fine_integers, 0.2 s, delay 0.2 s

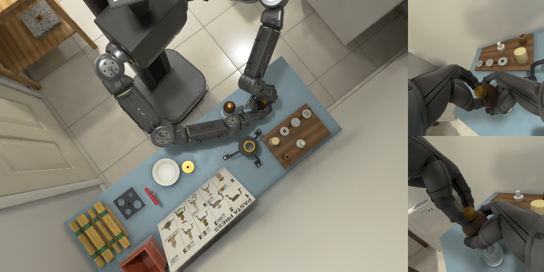R 560 140 119, -32 85 -42, 94 35 0, 41, tips 13 13 104, 21 66 105, 5 67 105, -8 37 46, -19 35 42. L 562 135 165, 0 0 -100, -81 -58 0, 26, tips 11 -20 104, 19 -57 104, 5 -59 105, -9 -35 48, -18 -35 43. Base. Camera 525 -231 1255, -5 7 -100, 75 66 0
55987,13970,11945,-11888,-17183,-7565,4129,1316,1264,10439,2056,6625,10536,543,6680,10488,-811,3665,4650,-1876,3513,4235,56180,13509,16476,27935,-14309,-39,2591,1148,-1967,10432,1873,-5707,10421,467,-5928,10531,-854,-3450,4816,-1820,-3468,4324,0,0,0

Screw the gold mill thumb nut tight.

56014,13901,11882,-11886,-17161,-7568,2635,1217,2460,10251,1950,6118,10449,557,6077,10398,-819,3675,4645,-1855,3515,4228,56497,13142,16413,27936,-14312,-71,2571,1114,-2024,10431,1865,-5675,10417,463,-5936,10503,-861,-3454,4832,-1767,-3392,4377,1,-3,-2
